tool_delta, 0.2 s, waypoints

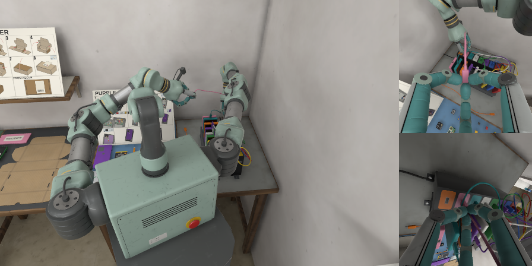R 167 836 1098, 3 92 -39, -7 -38 -92, 0, tips 0 -5 144, 9 6 146, -6 6 146. L -28 635 971, 66 62 43, 73 -39 -56, 9, tips 0 14 133, 13 -8 132, -7 -4 129. Base. Camera 1002, 1 66 75, 100 -2 0

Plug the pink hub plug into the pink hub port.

R500499502500500499499t500496500i496497497m500497498 L501499501500500500491t500496497i495506495m500500500 B500500500
